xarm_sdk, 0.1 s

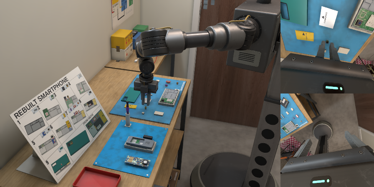R 375 -204 1235, 0 0 -100, 0 -100 0, 110. L 441 392 865, 0 0 -100, -97 -26 0, 16. Camera -197 1481 1644, 45 -74 -50, -85 -53 0
right.set_servo_cartesian([375.5, -203.8, 1234.5, 180.0, 0.0, 0.0])
right.set_gripper_position(850)
left.set_servo_cartesian([441.1, 392.0, 865.0, -179.9, 0.2, -75.1])
left.set_gripper_position(121)

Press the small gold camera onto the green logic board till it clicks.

right.set_servo_cartesian([375.5, -203.9, 1234.4, 180.0, 0.0, 0.0])
left.set_servo_cartesian([441.1, 392.2, 855.0, -179.9, 0.2, -75.5])
